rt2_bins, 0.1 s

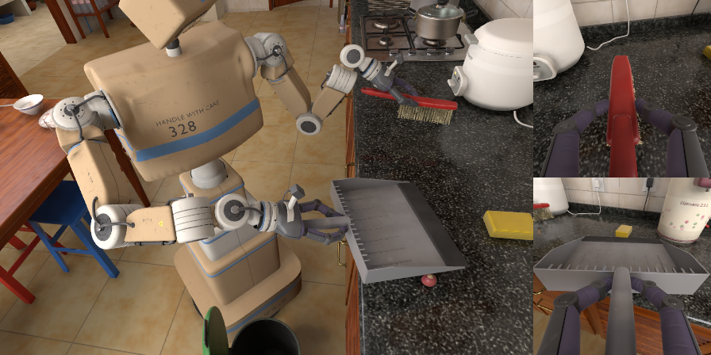R 563 76 998, 43 82 -38, 88 -47 0, 15, tips 0 -17 145, 0 15 146. L 364 583 999, 69 49 -54, 58 -81 0, 29, tips 0 23 145, 0 -23 146. Camera 852 -250 1557, -63 36 -69, 57 81 -10

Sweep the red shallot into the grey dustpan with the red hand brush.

0 134 111 127 128 127 130 254 128 128 128 128 128 128 141 115 128 128 128 119 226 128 128 128 128 128 128
